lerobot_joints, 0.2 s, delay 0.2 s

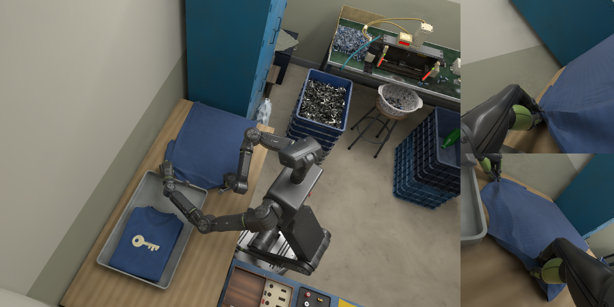R joints 85 -9 -109 105 -122 110 -32, 354 58 826, 8 -5 -100, 84 -54 9, 0, tips 15 41 125, 22 53 126, 3 47 125, -12 47 121, -28 49 109. L joints 50 28 -43 52 118 -33 -75, 699 172 827, 46 -41 -79, -58 53 -62, 0, tips 12 -43 124, 22 -49 125, 3 -52 126, -12 -47 122, -28 -48 109. Torso joints 371. Base. Camera -26 813 2490, 25 -48 -84, -81 -58 9
{"right_j1.pos": 85.1, "right_j2.pos": -9.2, "right_j3.pos": -108.9, "right_j4.pos": 105.2, "right_j5.pos": -121.6, "right_j6.pos": 110.4, "right_j7.pos": -31.7, "right_grip.pos": 0, "right_thumb_x.pos": 15.2, "right_thumb_y.pos": 41.2, "right_thumb_z.pos": 125.3, "right_index_x.pos": 21.7, "right_index_y.pos": 52.8, "right_index_z.pos": 126.4, "right_middle_x.pos": 3.1, "right_middle_y.pos": 47.3, "right_middle_z.pos": 125.5, "right_ring_x.pos": -12.2, "right_ring_y.pos": 47.1, "right_ring_z.pos": 121.1, "right_little_x.pos": -27.7, "right_little_y.pos": 48.6, "right_little_z.pos": 109.3, "left_j1.pos": 49.7, "left_j2.pos": 27.9, "left_j3.pos": -43.0, "left_j4.pos": 51.6, "left_j5.pos": 117.8, "left_j6.pos": -32.6, "left_j7.pos": -75.5, "left_grip.pos": 0, "left_thumb_x.pos": 12.0, "left_thumb_y.pos": -42.9, "left_thumb_z.pos": 124.4, "left_index_x.pos": 22.0, "left_index_y.pos": -49.0, "left_index_z.pos": 125.3, "left_middle_x.pos": 2.9, "left_middle_y.pos": -52.4, "left_middle_z.pos": 125.9, "left_ring_x.pos": -12.3, "left_ring_y.pos": -46.5, "left_ring_z.pos": 121.9, "left_little_x.pos": -27.8, "left_little_y.pos": -48.4, "left_little_z.pos": 108.9, "t1.pos": 371.2, "forward.pos": 0.0, "left.pos": 0.0, "turn_left.pos": 0.0}

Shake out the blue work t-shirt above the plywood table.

{"right_j1.pos": 84.9, "right_j2.pos": -6.8, "right_j3.pos": -103.9, "right_j4.pos": 107.8, "right_j5.pos": -121.9, "right_j6.pos": 114.9, "right_j7.pos": -34.2, "right_grip.pos": 0, "right_thumb_x.pos": 20.0, "right_thumb_y.pos": 76.9, "right_thumb_z.pos": 106.1, "right_index_x.pos": 18.2, "right_index_y.pos": 29.3, "right_index_z.pos": 115.9, "right_middle_x.pos": 4.7, "right_middle_y.pos": 38.4, "right_middle_z.pos": 120.5, "right_ring_x.pos": -12.2, "right_ring_y.pos": 47.2, "right_ring_z.pos": 121.2, "right_little_x.pos": -27.7, "right_little_y.pos": 48.6, "right_little_z.pos": 109.3, "left_j1.pos": 52.1, "left_j2.pos": 30.1, "left_j3.pos": -46.4, "left_j4.pos": 55.8, "left_j5.pos": 115.4, "left_j6.pos": -30.7, "left_j7.pos": -68.4, "left_grip.pos": 0, "left_thumb_x.pos": 19.5, "left_thumb_y.pos": -77.1, "left_thumb_z.pos": 106.6, "left_index_x.pos": 18.4, "left_index_y.pos": -29.2, "left_index_z.pos": 115.9, "left_middle_x.pos": 4.7, "left_middle_y.pos": -40.8, "left_middle_z.pos": 119.9, "left_ring_x.pos": -12.4, "left_ring_y.pos": -46.6, "left_ring_z.pos": 121.9, "left_little_x.pos": -27.7, "left_little_y.pos": -48.4, "left_little_z.pos": 108.9, "t1.pos": 370.2, "forward.pos": 0.0, "left.pos": -0.2, "turn_left.pos": 0.0}
